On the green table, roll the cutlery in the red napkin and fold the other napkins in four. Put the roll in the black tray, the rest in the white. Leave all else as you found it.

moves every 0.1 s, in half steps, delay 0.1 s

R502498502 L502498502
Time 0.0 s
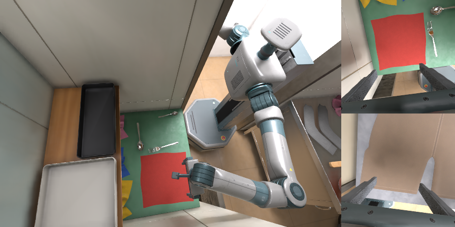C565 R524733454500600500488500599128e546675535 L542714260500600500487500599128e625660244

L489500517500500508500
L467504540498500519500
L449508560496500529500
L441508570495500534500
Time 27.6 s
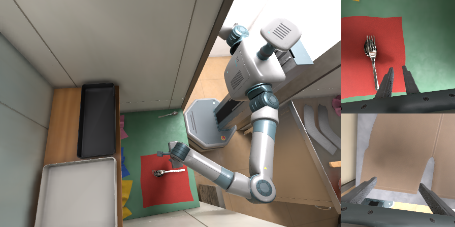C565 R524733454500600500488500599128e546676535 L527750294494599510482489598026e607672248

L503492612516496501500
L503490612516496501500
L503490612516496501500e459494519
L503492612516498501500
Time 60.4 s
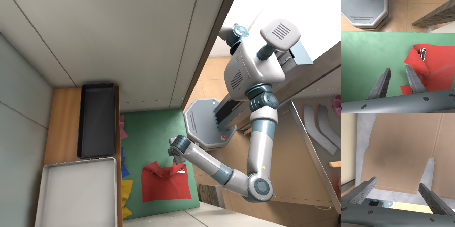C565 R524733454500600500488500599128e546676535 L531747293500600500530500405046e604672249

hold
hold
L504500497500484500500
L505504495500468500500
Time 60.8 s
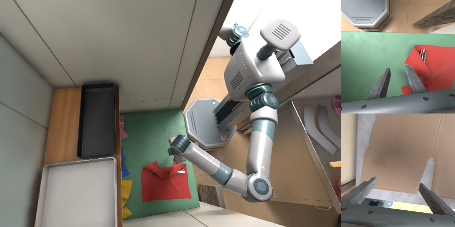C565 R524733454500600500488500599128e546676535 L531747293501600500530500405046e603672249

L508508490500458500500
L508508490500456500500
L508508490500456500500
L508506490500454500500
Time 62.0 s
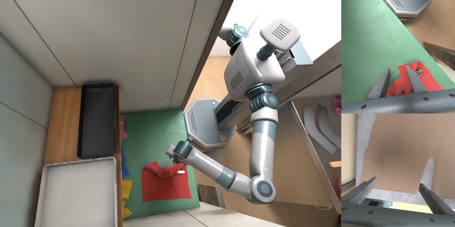C565 R524733454500600500488500599128e546676535 L534752288500600501591500458046e608674247

L509508492500454500500
L508506490500456500500
L506506491500456500500
L506506491500456500503
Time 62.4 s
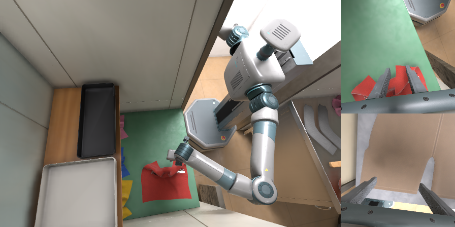C565 R524733454500600500488500599128e546676535 L536754286500600501599500486046e610675246

L506506491498456500500
L508510490498458500500e502498500
L509524492500470500500
L507536494
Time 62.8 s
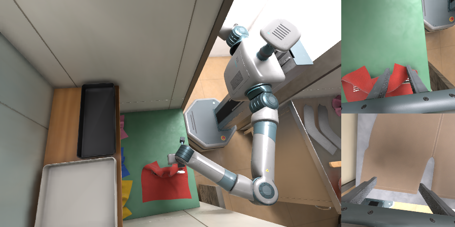C565 R524733454500600500488500599128e546676535 L536756284500600500599500513049e612676246

L504534497
L502522500
L500512502498502502497
L502508502
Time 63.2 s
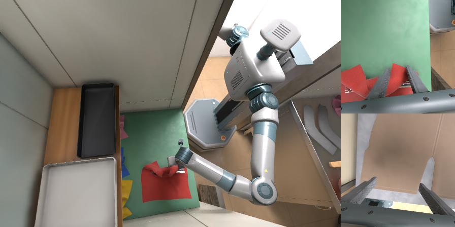C565 R524733454500600500488500599128e546676535 L537761283500600501599500516047e612677246

L502504502500500500500
hold
hold
hold
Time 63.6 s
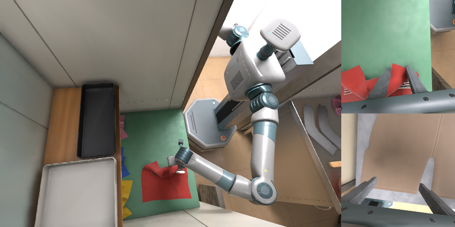C565 R524733454500600500488500599128e546676535 L537762283500600501599500516046e612678246

L502500502500500500503
L502500502500500500503
L502500502500500500497
hold
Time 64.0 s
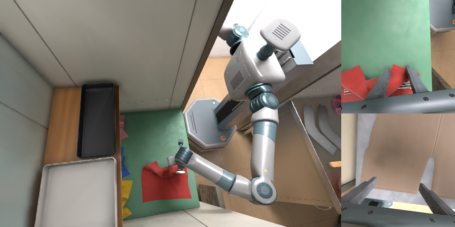C565 R524733454500600500488500599128e546676535 L537762283500600501599500516049e612678246

hold
hold
hold
L502502500
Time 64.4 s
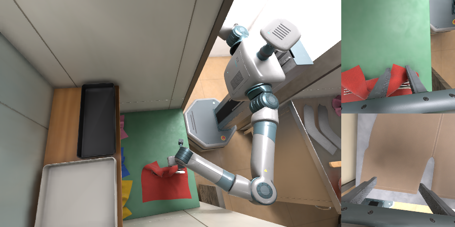C565 R524733454500600500488500599128e546676535 L537762283500600501599500516046e612678246

L502504500500500500503
L502504500500500500495
hold
hold
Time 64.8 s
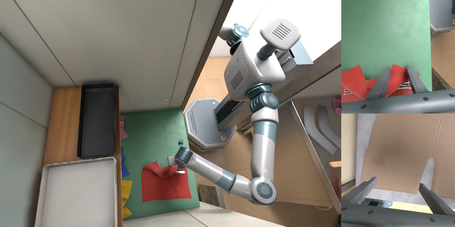C565 R524733454500600500488500599128e546676535 L537762283500600501599500516049e612678246

hold
hold
hold
L502504502500500500493
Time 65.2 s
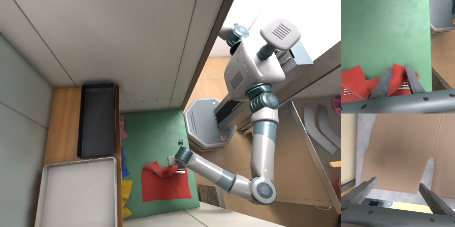C565 R524733454500600500488500599128e546676535 L537762283500600501599500516041e612678246

hold
L502502502500500502493
hold
L502504500500500500493
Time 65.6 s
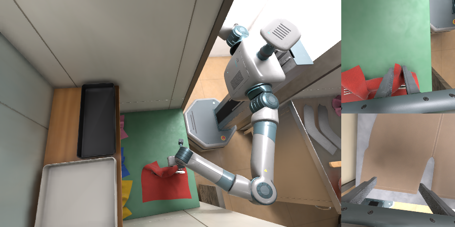C565 R524733454500600500488500599128e546676535 L537762283500600500599500516027e612678246

hold
L502504500500500500493
hold
L502504500500500502495
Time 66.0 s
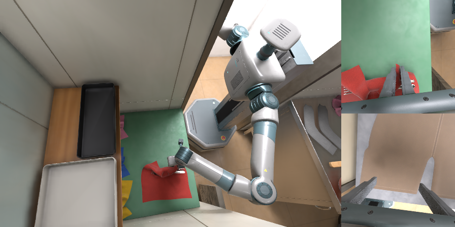C565 R524733454500600500488500599128e546676535 L537762283500600500599500516014e612678246

hold
L500504502500500500497
hold
L502504502500500500506
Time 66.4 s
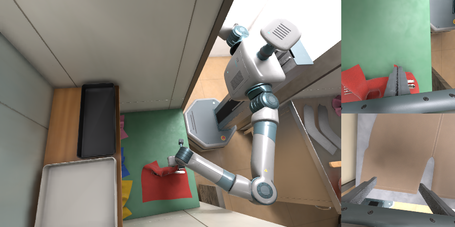C565 R524733454500600500488500599128e546676535 L537762283500600500599500516002e612678246

hold
L502504500500500500497
hold
hold
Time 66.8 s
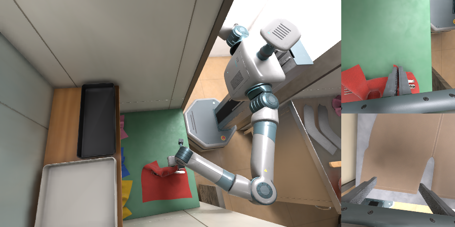C565 R524733454500600500488500599128e546676535 L537762283500600500599500516002e612678246

hold
hold
L502504502502500500497
hold
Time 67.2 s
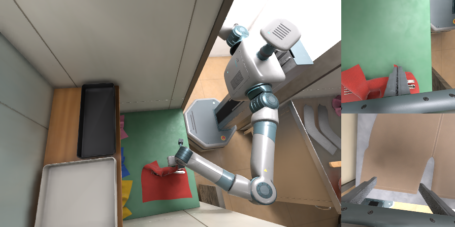C565 R524733454500600500488500599128e546676535 L537762283500600500599500516002e611678246

hold
L502504500500500502504
hold
hold
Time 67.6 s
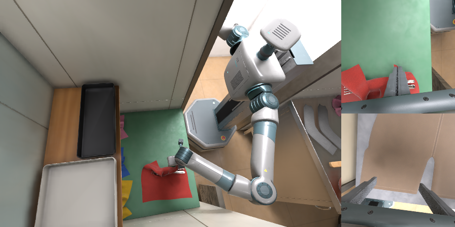C565 R524733454500600500488500599128e546676535 L537762283500600500599500516002e612678246

hold
hold
L509482496
L514462491
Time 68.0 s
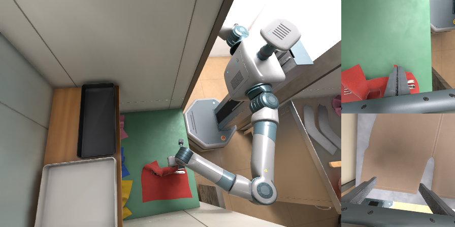C565 R524733454500600500488500599128e546676535 L537762283500600500599500516002e612678246

L520444488
L520442490
L515458493
hold
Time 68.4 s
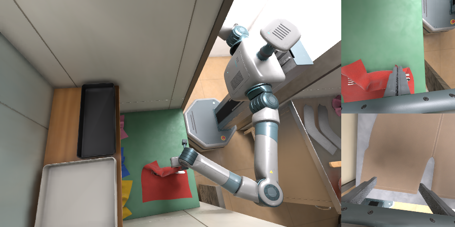C565 R524733454500600500488500599128e546676535 L540753281499600501599501516002e617676244

hold
hold
hold
hold
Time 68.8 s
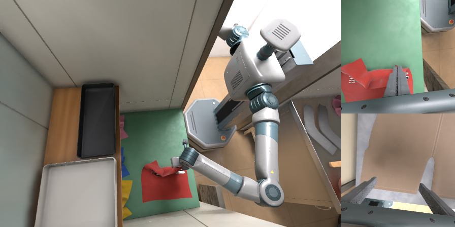C565 R524733454500600500488500599128e546676535 L540752281500600501599500516002e617676244

L512488489500492500500
L522480479500486498500
L528476469500480498500
L532480467498478498500
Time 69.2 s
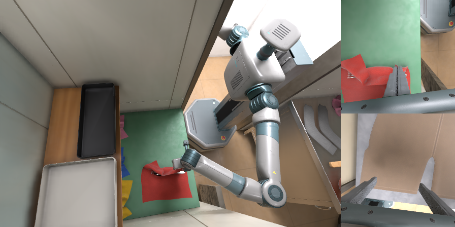C565 R524733454500600500487500599128e546676535 L542750278500600501598500522002e620676244

L531488463498474500500
L530496459498470500500
L527504455500468500500
L525512456500468500500
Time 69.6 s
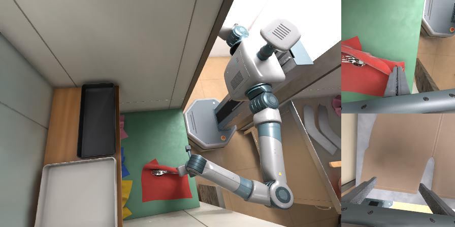C565 R524733454500600500488500599128e546676535 L548749271500600500593500538002e627677242

L523520462500472500500
L518526470498476500500
L515530474498480500500
L512532477500482500500
